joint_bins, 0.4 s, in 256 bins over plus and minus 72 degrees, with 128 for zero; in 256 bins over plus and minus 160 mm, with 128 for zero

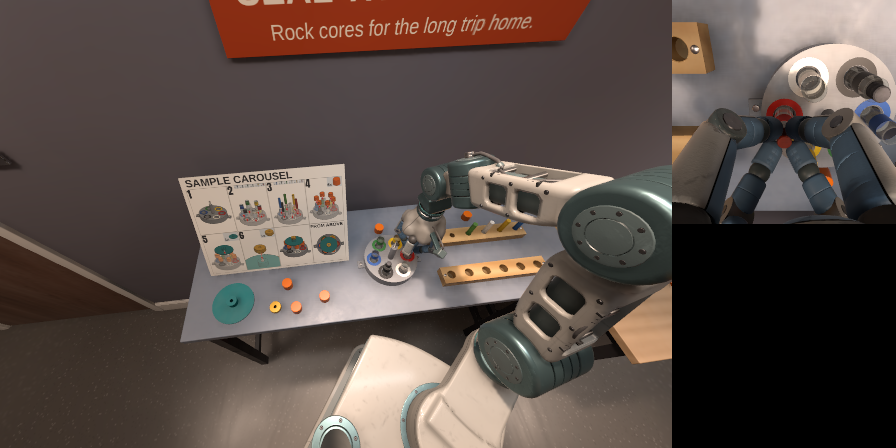R joints 13 -62 8 125 0 47 -33, 422 195 89, 0 0 -100, 13 99 0, 12, tips 0 -15 158, 15 0 158, 0 16 158, -16 0 157. Torso joints 553. Base. Head 31 55. Camera 2 200 714, 49 29 -82, 51 -86 0

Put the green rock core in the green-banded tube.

131 133 124 120 128 139 119 42 128 123 128 133 128 128 128 132 128 124 128 128 128 128 128 128 128 128
